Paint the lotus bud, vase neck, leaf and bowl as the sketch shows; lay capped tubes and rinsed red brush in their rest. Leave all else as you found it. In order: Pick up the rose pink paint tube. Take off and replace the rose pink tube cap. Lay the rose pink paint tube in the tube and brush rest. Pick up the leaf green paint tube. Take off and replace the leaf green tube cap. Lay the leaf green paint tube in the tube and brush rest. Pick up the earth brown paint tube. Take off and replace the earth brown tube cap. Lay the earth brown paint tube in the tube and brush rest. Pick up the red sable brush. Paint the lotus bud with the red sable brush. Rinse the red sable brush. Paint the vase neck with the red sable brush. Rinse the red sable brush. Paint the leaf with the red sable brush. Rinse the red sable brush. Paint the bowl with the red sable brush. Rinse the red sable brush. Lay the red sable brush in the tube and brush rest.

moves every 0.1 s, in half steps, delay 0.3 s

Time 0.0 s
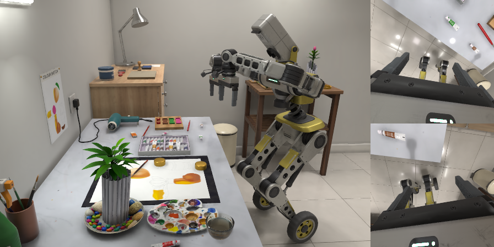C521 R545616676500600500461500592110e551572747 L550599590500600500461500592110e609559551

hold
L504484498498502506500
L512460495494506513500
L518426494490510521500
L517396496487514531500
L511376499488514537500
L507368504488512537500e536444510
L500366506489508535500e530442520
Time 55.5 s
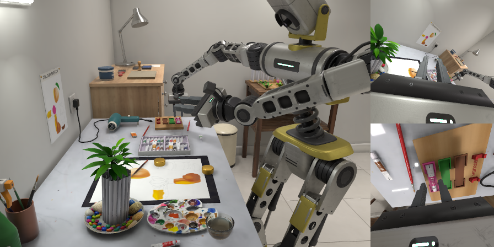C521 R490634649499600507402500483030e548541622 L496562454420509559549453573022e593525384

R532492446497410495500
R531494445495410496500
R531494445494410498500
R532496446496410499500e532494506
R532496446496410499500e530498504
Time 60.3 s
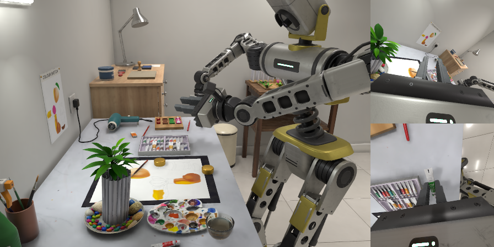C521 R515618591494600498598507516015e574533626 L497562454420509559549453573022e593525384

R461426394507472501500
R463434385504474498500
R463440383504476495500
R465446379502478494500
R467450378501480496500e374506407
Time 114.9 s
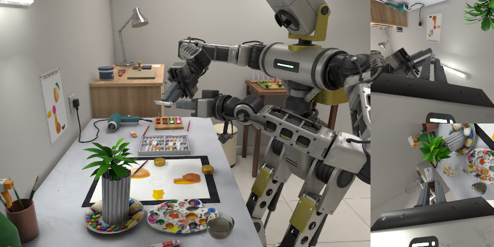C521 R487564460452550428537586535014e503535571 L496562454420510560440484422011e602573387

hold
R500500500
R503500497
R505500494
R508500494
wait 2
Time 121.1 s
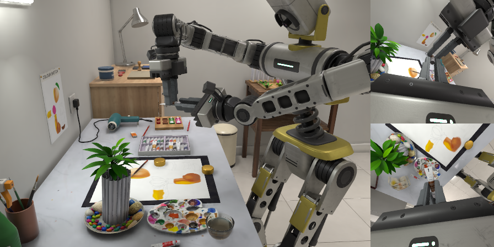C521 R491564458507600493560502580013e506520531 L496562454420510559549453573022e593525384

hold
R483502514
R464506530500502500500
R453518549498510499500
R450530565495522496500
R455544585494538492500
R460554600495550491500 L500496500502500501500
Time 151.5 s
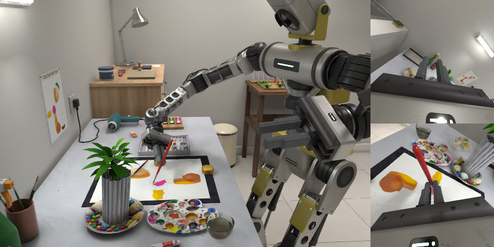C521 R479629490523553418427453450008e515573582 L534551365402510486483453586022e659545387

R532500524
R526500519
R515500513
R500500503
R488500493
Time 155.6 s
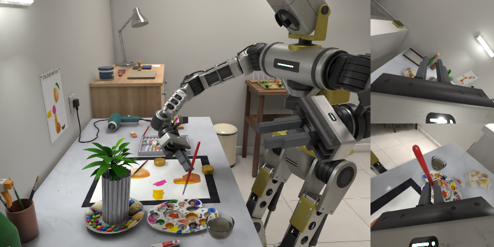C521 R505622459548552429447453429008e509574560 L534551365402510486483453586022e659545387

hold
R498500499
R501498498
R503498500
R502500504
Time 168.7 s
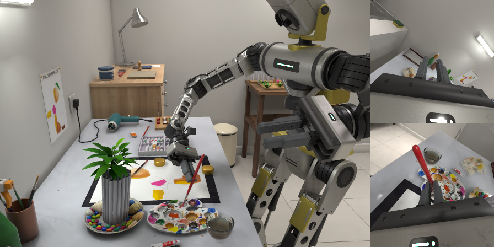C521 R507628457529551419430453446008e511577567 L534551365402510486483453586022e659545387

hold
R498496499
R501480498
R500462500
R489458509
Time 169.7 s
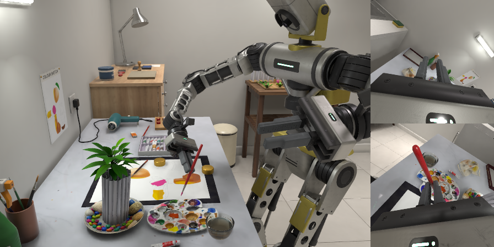C521 R503619461528551419430452446008e510571573 L534551365401510486483453586022e659545387

R425504586500504500500
R433514580501504498500
R454524558501504498500
R476526532
R491518514501502498500
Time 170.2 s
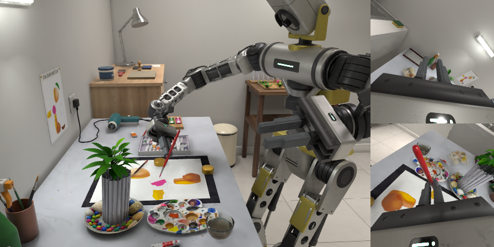C521 R482617484525550417428452449008e513569583 L534551365401510486483453586022e659545387

hold
hold
hold
R498520499
R497538500
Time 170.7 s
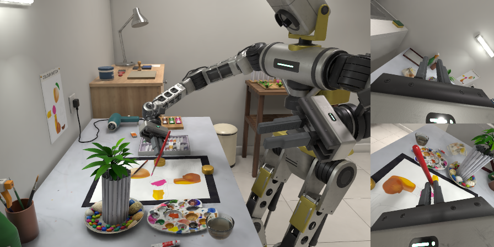C521 R477621490524551417427453450008e514570583 L534551365402510486483453586022e659545387

R498538499
R500528500
R507514504
R512504510
R521502518
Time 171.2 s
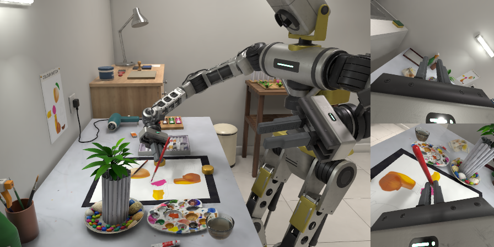C521 R477628490524551417427453450008e514574580 L534551365402510486483453586022e659545387

R529502524
R532500527
R532500524
R524500518
R515500513
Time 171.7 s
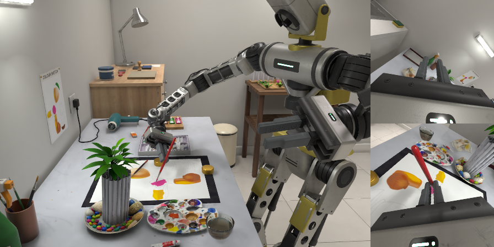C521 R483629495524551417427453450008e518573587 L534551365401510486483453586022e659545387

R502500504
R487500494
R474502484
R468502479
R465502476
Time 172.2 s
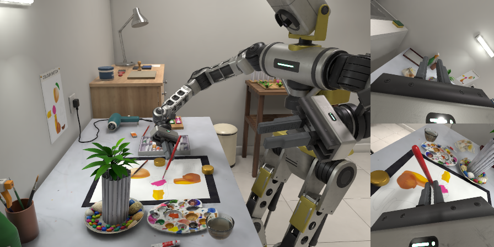C521 R486629498524551417427453450008e519572590 L534551365401510486483453586022e659545387

R464502478
R473502482
R483502489
R496502499
R508502506
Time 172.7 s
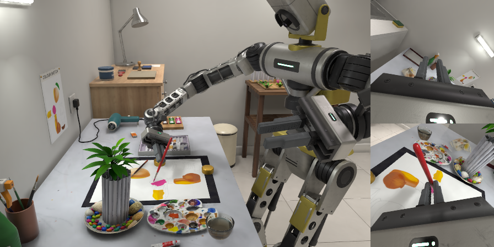C521 R477629492524551417427454450008e515574581 L534551365402510486483453586022e659545387

R520500517
R528500523
R529500524
R528500523
R521500518
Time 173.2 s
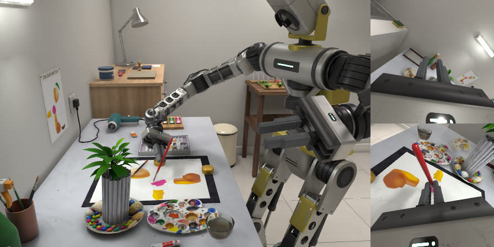C521 R480629495524551417427453450008e516573585 L534551365401510486483453586022e659545387

R514500512
R503500503
R490500494
R478500486
R470500483
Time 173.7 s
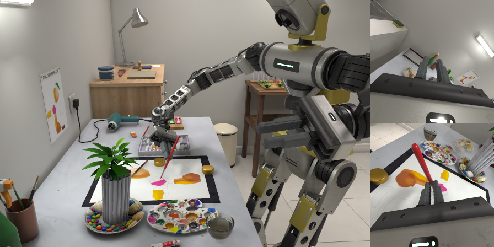C521 R485629499524551417427453450008e519572590 L534551365401510486483453586022e659545387

R467500480
R471500478
R479500482
R486500491
R497500503
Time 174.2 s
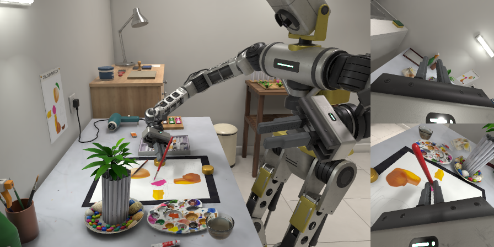C521 R477629494524551417427453450008e515574582 L534551365402510486483453586022e659545387

R512500513
R525500523
R531500529
R529500522
R520500514
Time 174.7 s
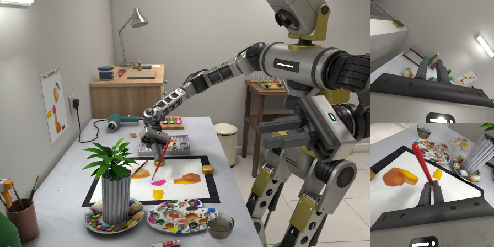C521 R478629496524551417427453450008e516573584 L534551365401510486483453586022e659545387

R505500504
R487500497
R476500488
R473500482
R479500482
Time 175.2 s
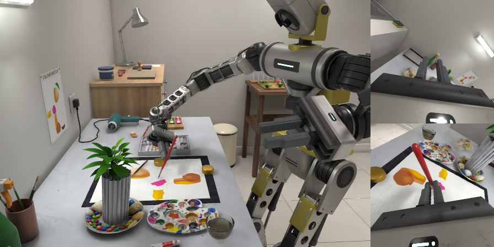C521 R481629499524551417427453450008e518573588 L534551365402510486483453586022e659545387

R485500487
R492502494
R498500496
R500494500
R500486500
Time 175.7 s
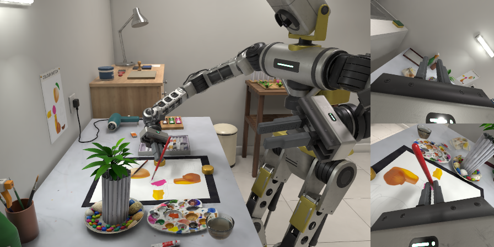C521 R476629495524551417427453450008e515574582 L534551365402510486483453586022e659545387

R499472502
R500460500
R500472500
hold
hold
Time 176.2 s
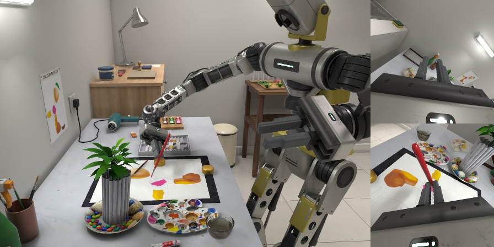C521 R476623495524551417427453450008e515571585 L534551365402510486483453586022e659545387

R514486483500498500500
R530474465
R547472441500498500500
R563474419500496500500e487490481
R573480407499494502500
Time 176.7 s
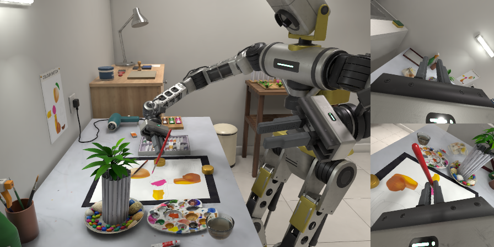C521 R480619491525551418427453449008e515570585 L534551365402510486483453586022e659545387

R575486404499494502500
R573496407500496500500
R566504415500496500500
R550516437
R530522465
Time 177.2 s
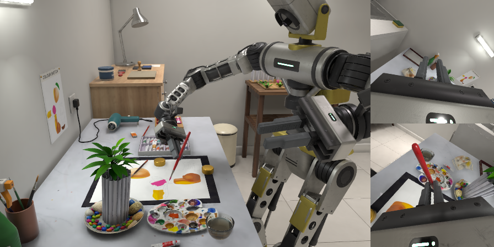C521 R499615467528551419430453446008e510569576 L534551365402510486483453586022e659545387

R512516486
R503506497
hold
hold
R500524500
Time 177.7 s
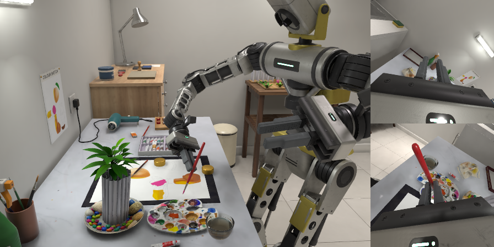C521 R506618457529551419431453446008e509572569 L534551365402510486483453586022e659545387

R501546498
R501548498
R500536500
R500518500
R498506499
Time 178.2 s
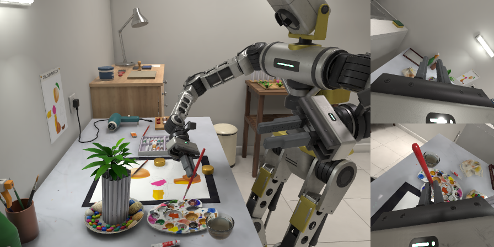C521 R507626457529551419431453446008e511576567 L534551365402510486483453586022e659545387

R498500499
R501500498
R502500501
R503498503
R499500504
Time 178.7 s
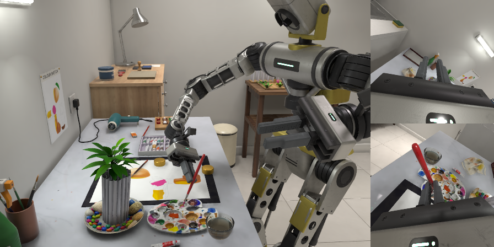C521 R507628457529551419431453446008e512578566 L534551365402510486483453586022e659545387

hold
hold
R500496497
R500478497
R500460500
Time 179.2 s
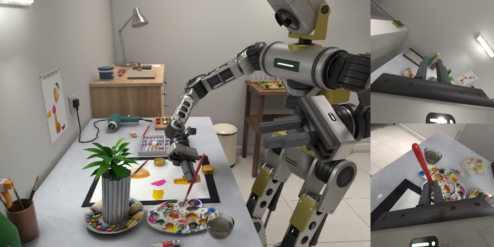C521 R507628457529551419431453446008e512578567 L534551365402510486483453586022e659545387

R491458511
R478464523
R453470547499500502500
R432476568497502500500
R423486582497504500500
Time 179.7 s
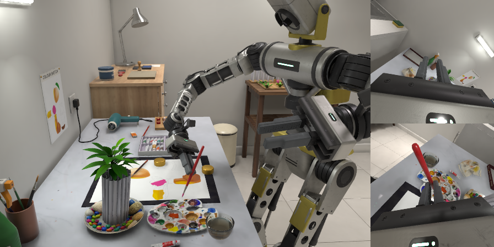C521 R504620459529551419431453446008e510572570 L534551365401510486483453586022e659545387

R421494588498504499500
R424504588501504498500
R433514580501504498500
R454524558501504498500
R476528532
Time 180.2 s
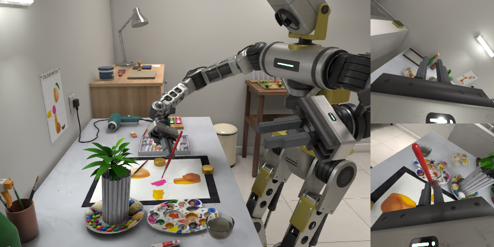C521 R484616481526550417429452448008e513570581 L534551365401510486483453586022e659545387

R490518512
L500500500
hold
hold
hold
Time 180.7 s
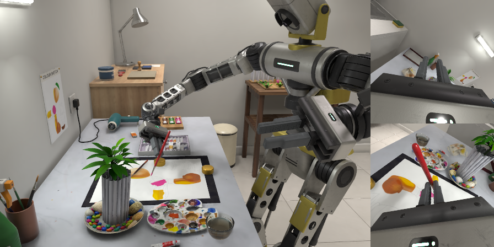C521 R477621490525550417428453449008e514571582 L534551365402510486483453586022e659545387

R500520500
R501540498
R503540500
R502528501
R506514505
R512504510
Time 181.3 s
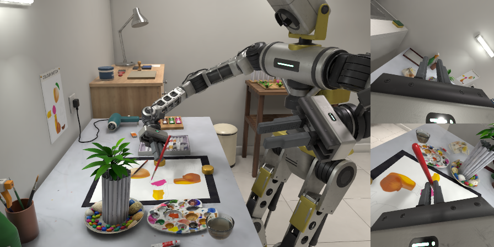C521 R477627490525550417428453449008e514574579 L534551365402510486483453586022e659545387

R521502518501500498500
R528502523
R533502525
R532500527
R524500521
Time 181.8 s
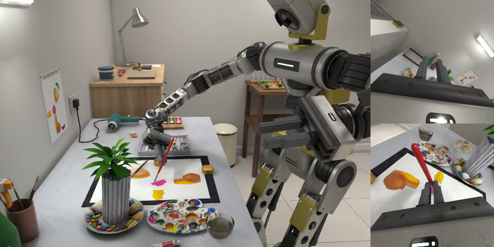C521 R481629494525550417427453450008e517574584 L534551365402510486483453586022e659545387

R514500512
R502502501
R491502492
R476502485
R467502480
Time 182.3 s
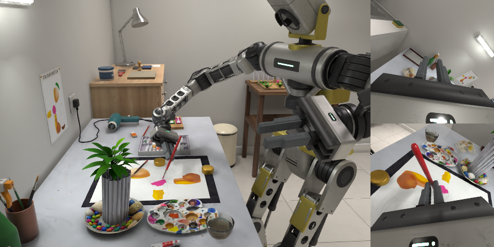C521 R487629498525550417427453449008e519573590 L534551365401510486483453586022e659545387

R462502476
R464502478
R471502481
R483502489
R496502499
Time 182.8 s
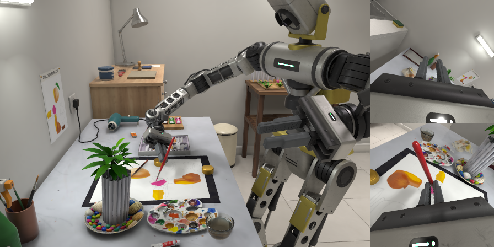C521 R479629493526550417427454449008e515574582 L534551365402510486483453586022e659545387

R506502508
R518502515
R526500522
R532500524
R530500523
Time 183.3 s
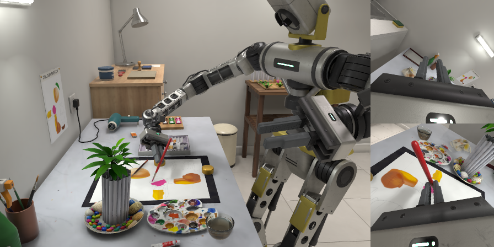C521 R479629493525550417427453450008e516574582 L534551365402510486483453586022e659545387

R521500518
R514500512
R502500501
R488500495
R476500488
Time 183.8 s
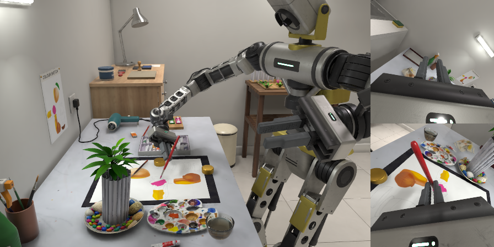C521 R485629499525550417427453449008e519573590 L534551365401510486483453586022e659545387

R470500483
R468500479
R471500478
R477500484
R486502491
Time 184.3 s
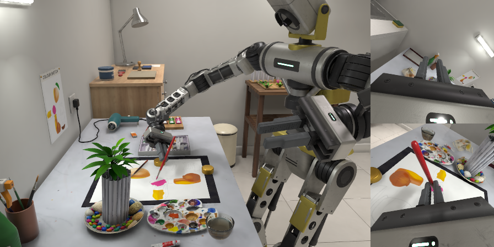C521 R479629495526550417427454449008e516574583 L534551365402510486483453586022e659545387

R499500502
R511500512
R525500523
R531500529
R528500523
